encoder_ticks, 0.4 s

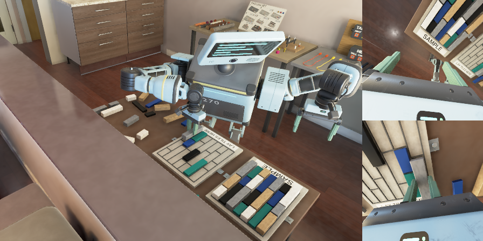R joints 136 28 -90 128 -79 88 -55, 366 -72 51, 0 1 -100, -42 -91 0, 28. L joints 18 125 37 95 125 -101 25, 453 411 260, 0 0 -100, 0 -100 0, 110. Torso joints 270. Base. Camera 1373 210 842, -77 -26 -58, -36 93 6
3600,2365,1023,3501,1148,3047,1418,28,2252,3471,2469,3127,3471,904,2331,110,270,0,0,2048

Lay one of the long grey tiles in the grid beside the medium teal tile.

3585,2365,1011,3507,1126,3039,1422,21,2253,3470,2469,3127,3471,904,2331,110,270,0,0,2048
